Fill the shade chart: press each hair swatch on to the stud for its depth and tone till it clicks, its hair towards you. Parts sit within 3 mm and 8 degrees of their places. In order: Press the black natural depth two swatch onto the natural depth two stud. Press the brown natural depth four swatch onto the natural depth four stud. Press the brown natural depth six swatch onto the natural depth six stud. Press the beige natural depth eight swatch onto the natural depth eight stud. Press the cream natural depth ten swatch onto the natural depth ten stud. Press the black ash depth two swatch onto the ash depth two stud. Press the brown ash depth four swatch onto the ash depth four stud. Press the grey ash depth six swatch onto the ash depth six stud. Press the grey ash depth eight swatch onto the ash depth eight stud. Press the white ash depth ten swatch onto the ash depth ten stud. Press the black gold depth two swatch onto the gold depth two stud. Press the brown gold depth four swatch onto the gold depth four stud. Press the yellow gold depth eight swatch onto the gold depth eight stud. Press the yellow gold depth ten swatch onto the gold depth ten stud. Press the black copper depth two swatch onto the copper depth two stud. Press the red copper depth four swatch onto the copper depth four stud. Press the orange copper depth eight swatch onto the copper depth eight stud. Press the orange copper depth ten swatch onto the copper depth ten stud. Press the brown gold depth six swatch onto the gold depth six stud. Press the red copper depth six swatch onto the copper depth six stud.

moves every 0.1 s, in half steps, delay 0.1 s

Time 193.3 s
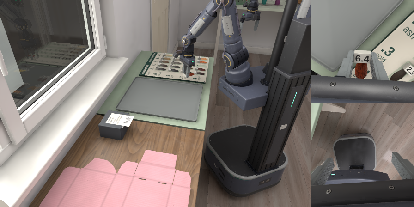C535 R658647669500600500594500535110e721567628 L549690597500600499464501593029e582568566

L553498625503540499500
L556500622501540498500
L560502619501540498500
L563508621501540498500
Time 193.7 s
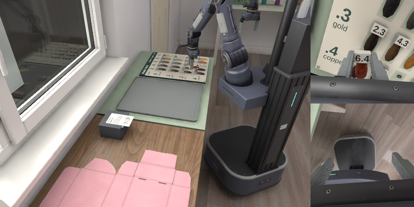C535 R658647669500600500594500535110e721567628 L560690624499600499494501600029e580569582

L559516604503534499500
L552522584503528499500
L535518553503518499500
L518512525500508500500
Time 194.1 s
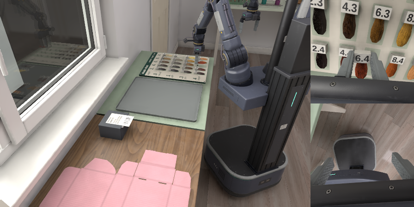C535 R658647669500600500594500535110e721567628 L573694647500600500520500598029e582573600

L506506507500504500500
hold
hold
hold
